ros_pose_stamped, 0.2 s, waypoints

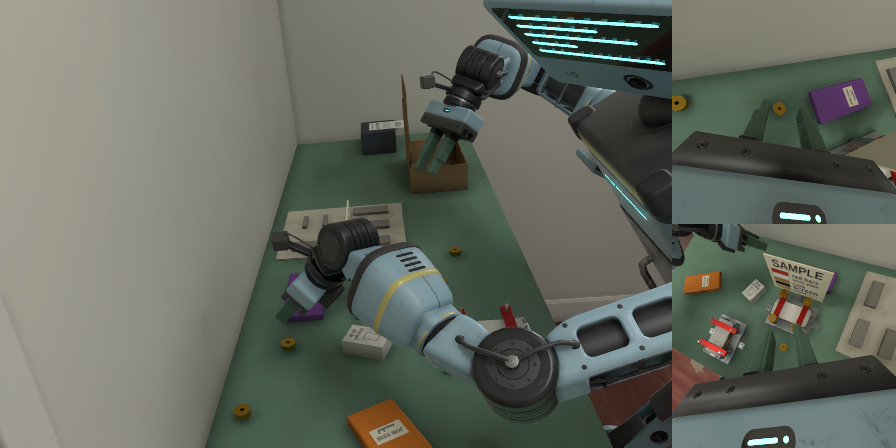R 444 -250 1068, 54 36 -76, 57 -82 0, 26. L 703 -21 920, 56 -37 -74, -46 -88 10, 38. Base. Camera 524 890 1506, 8 -90 -43, -99 -4 -11
right_pose: {position: {x: 0.4441, y: -0.2499, z: 1.0682}, orientation: {x: -0.896, y: -0.279, z: -0.330, w: 0.100}}
right_gripper: {position: 0.0260}
left_pose: {position: {x: 0.7028, y: -0.0209, z: 0.9204}, orientation: {x: 0.910, y: -0.206, z: 0.335, w: 0.130}}
left_gripper: {position: 0.0384}
base: {forward: 0.0000, left: 0.0000, turn_left: 0.000}

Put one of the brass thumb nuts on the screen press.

right_pose: {position: {x: 0.4440, y: -0.2497, z: 1.0682}, orientation: {x: -0.896, y: -0.279, z: -0.331, w: 0.100}}
left_pose: {position: {x: 0.6963, y: -0.0288, z: 0.8745}, orientation: {x: 0.905, y: -0.236, z: 0.339, w: 0.099}}
